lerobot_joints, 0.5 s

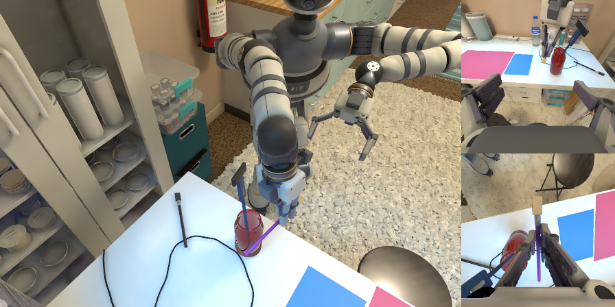R joints 143 -7 -22 36 31 -85 49, 592 -187 148, 6 14 -99, 83 54 13, 7. L joints 131 38 81 132 -146 -52 82, 462 -30 195, 71 -60 -37, -65 -76 0, 120. Torso joints 373. Camera 929 -340 734, -67 8 -74, 15 99 -3
{"right_j1.pos": 143.4, "right_j2.pos": -6.7, "right_j3.pos": -22.0, "right_j4.pos": 35.9, "right_j5.pos": 30.8, "right_j6.pos": -84.7, "right_j7.pos": 49.3, "right_grip.pos": 6, "left_j1.pos": 130.6, "left_j2.pos": 37.6, "left_j3.pos": 81.5, "left_j4.pos": 131.8, "left_j5.pos": -146.2, "left_j6.pos": -52.3, "left_j7.pos": 82.3, "left_grip.pos": 100, "t1.pos": 373.2}

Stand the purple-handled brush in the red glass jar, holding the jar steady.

{"right_j1.pos": 150.6, "right_j2.pos": 3.6, "right_j3.pos": -18.5, "right_j4.pos": 39.6, "right_j5.pos": 38.9, "right_j6.pos": -84.7, "right_j7.pos": 55.3, "right_grip.pos": 0, "left_j1.pos": 126.6, "left_j2.pos": 27.6, "left_j3.pos": 81.3, "left_j4.pos": 124.1, "left_j5.pos": -150.6, "left_j6.pos": -54.3, "left_j7.pos": 84.8, "left_grip.pos": 100, "t1.pos": 373.1}
